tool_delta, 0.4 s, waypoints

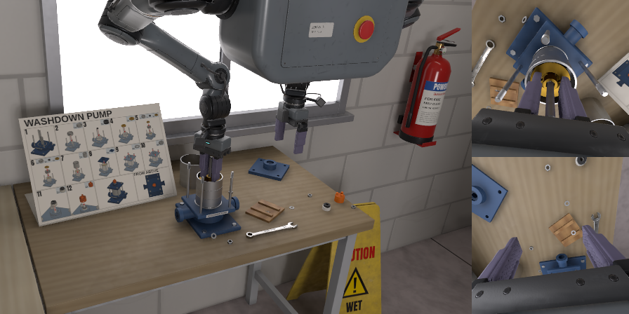R 213 584 1381, 1 100 0, 48 0 -88, 94. L -19 643 1242, 0 100 0, -86 0 52, 28. Base. Camera 1570, 4 42 91, 100 -9 0

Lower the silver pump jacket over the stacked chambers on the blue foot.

R413419478 L522514410500500504500
